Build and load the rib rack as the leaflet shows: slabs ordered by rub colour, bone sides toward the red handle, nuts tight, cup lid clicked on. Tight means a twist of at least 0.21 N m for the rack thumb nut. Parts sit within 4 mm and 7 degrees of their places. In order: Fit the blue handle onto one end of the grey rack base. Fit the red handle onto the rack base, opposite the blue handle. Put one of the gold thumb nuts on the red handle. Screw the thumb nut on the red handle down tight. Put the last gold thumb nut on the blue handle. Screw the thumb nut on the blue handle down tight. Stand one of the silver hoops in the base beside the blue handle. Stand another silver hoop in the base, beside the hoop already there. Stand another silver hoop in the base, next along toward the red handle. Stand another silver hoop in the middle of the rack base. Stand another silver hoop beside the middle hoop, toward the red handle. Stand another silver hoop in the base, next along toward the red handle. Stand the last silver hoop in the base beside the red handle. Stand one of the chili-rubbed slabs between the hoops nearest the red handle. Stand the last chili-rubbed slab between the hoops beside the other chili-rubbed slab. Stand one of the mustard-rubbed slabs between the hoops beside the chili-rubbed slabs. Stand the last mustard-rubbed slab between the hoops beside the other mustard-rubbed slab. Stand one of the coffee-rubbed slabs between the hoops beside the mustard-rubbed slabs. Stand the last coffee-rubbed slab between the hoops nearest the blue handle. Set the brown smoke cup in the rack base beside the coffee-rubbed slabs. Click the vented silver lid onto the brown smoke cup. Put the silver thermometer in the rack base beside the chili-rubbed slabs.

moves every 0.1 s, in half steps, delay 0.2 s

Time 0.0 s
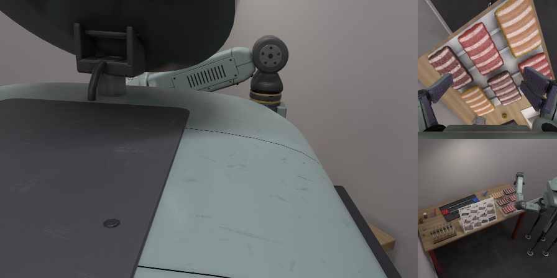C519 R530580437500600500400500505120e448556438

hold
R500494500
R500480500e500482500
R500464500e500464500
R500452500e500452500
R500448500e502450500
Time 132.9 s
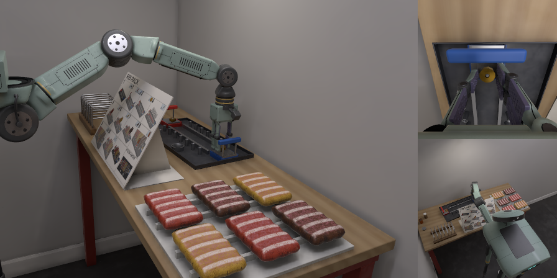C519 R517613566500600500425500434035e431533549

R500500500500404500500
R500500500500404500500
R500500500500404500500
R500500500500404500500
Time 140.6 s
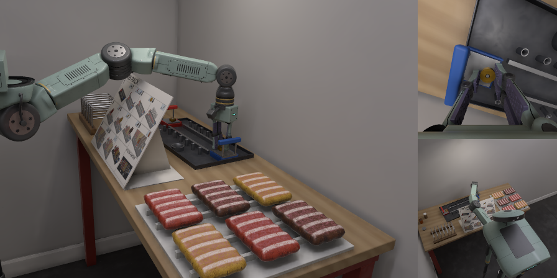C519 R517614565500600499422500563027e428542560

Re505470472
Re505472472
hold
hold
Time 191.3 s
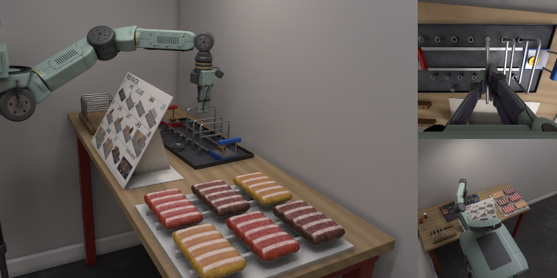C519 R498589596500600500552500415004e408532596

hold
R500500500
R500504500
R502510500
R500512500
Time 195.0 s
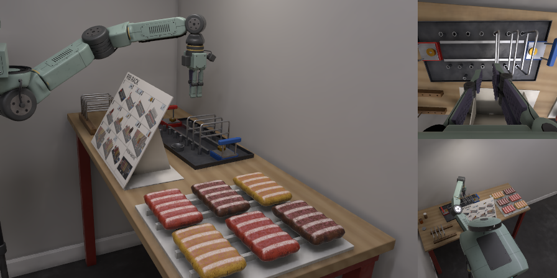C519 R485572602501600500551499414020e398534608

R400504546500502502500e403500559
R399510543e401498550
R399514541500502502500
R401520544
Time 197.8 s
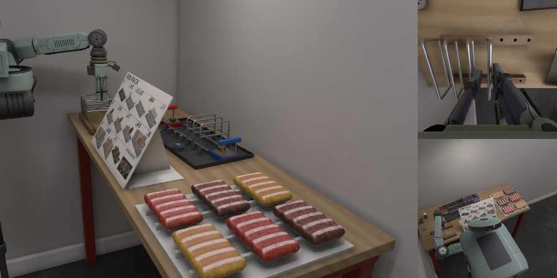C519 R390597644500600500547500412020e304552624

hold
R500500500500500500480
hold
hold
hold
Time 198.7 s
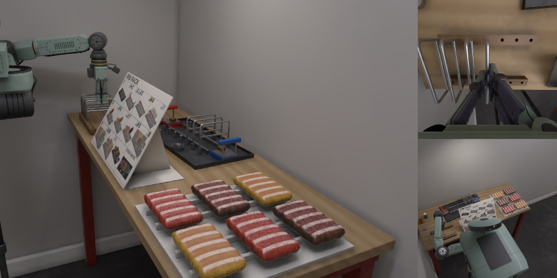C519 R390598644500600500547501412004e304553624

hold
hold
R500484500
R500458500
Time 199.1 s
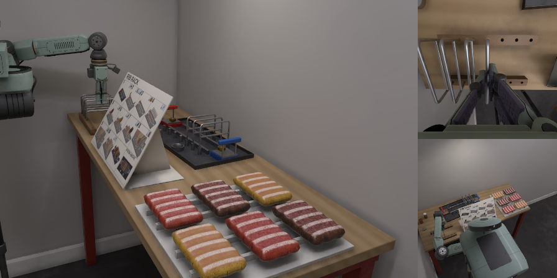C519 R390598644500600500547501412004e304553624

R505432497
R514416495
R536418486500498500500
R565434477
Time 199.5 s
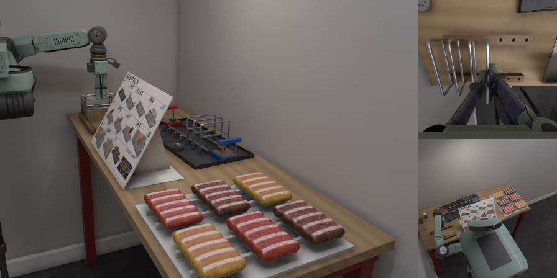C519 R391588643500600500547500412004e306547623

R586460468500498500500e582472520
R595480466500498500500e588488526
R602494463500498500500
R600506463
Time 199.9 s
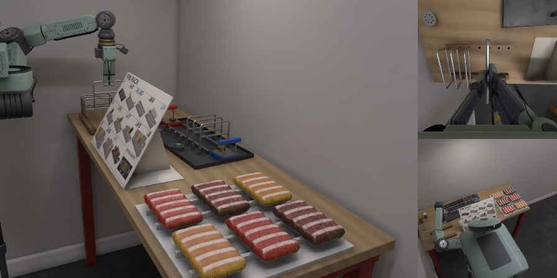C519 R405576638500600500548500412004e323540627

R602512461500498498500
R602512463500498498500
R602512463
R602512463500498498500
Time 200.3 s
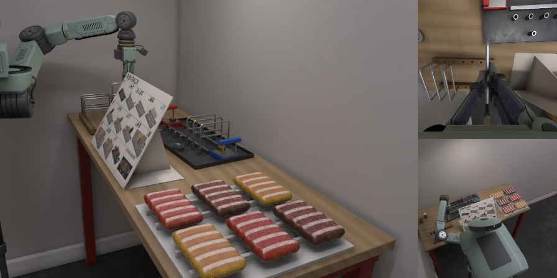C519 R427577630499600500549500413004e342538629

R602512463
R602512463
R602512463500498498500
R602512461
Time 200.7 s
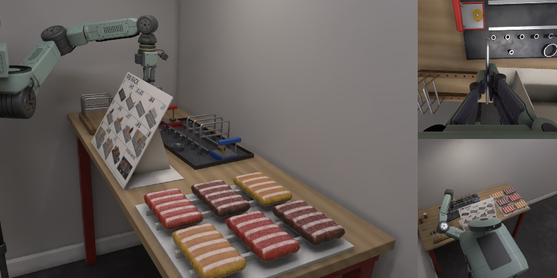C519 R448580623499600500550500414004e363537627

R599512465502498499500
R601512465
R602514463500498498500
R602516463
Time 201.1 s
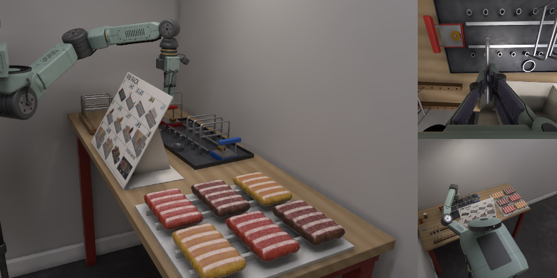C519 R470582614499600500551501414004e385539620

R588522470
R565534479
R537534491
R513518497500498498500
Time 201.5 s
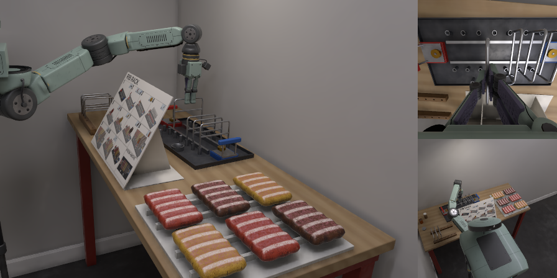C519 R491587606499600500552501415004e403544610

hold
hold
hold
R500502502
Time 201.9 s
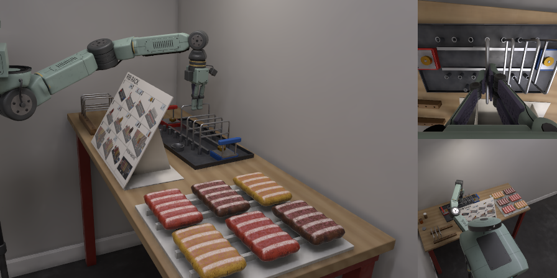C519 R492589606500600500553500415004e404545609

R500506502
R500510500
R500512500
R498512500
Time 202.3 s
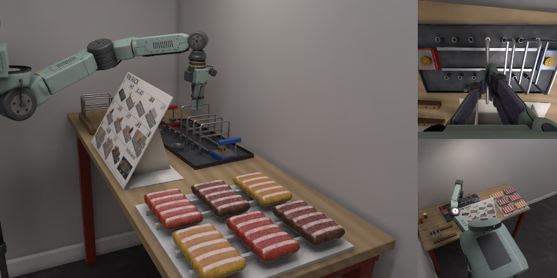C519 R492590606500600500553500415004e404546610

R498512500
R500510500
R500510500
R500510500
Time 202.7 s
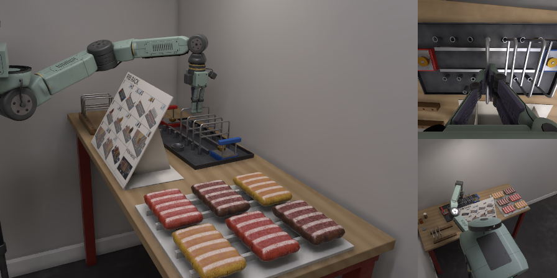C519 R492593606500600500553500415004e403547611

R500512500
R500512500
R500512500
R500510500
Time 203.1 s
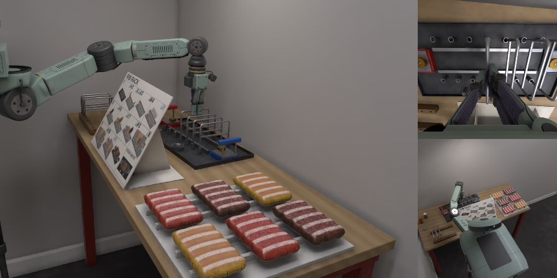C519 R492596606500600500553500415004e403548611

R500510500
hold
hold
R500504500500500500514
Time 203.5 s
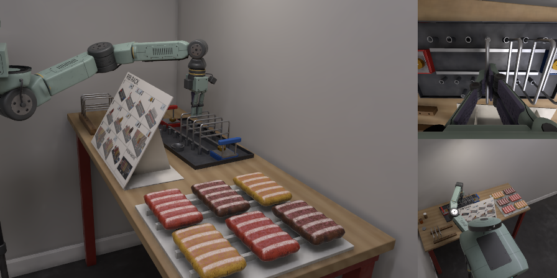C519 R492597606500600500553500415004e403549612

hold
hold
hold
hold
hold
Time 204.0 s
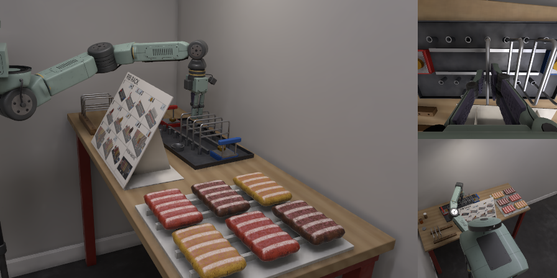C519 R492598606500600500553500415020e403549612

hold
hold
R500470500
R500440500
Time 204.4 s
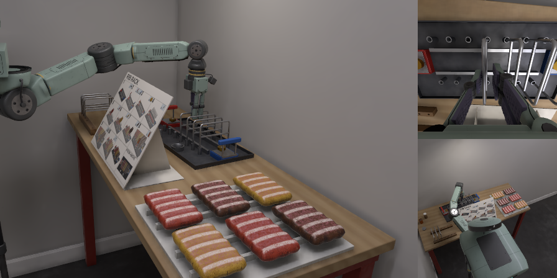C519 R492598606500600500553500415020e403549612

R491416504
R477408509500502500500
R452416521
R428434532500502500500
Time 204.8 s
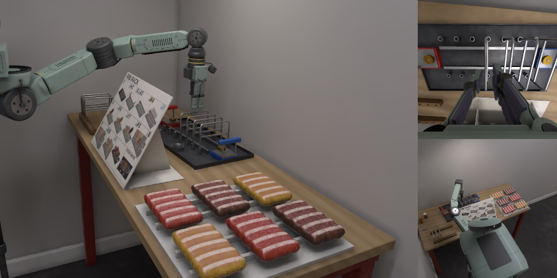C519 R490582607500600500552500415020e402542609

R410460540500502500500
R401482544500502502500
R396500545500502502500
R396510545
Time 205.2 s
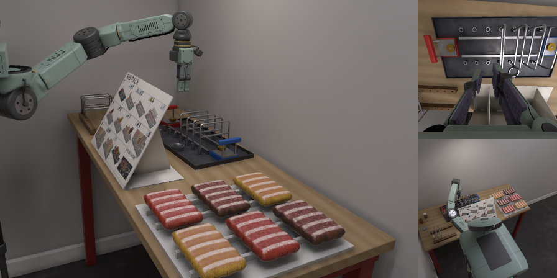C519 R473572615500600501551500414020e386535617

R399518543500502502500
R396524545
R399524543498502501500
R396526545498502501500
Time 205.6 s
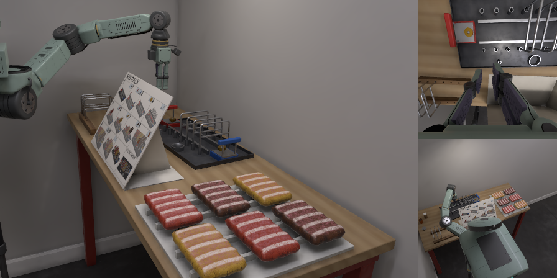C519 R451575624500600501550501413020e363535626

R396526545
R396526545500502502500
R399526543
R399526543
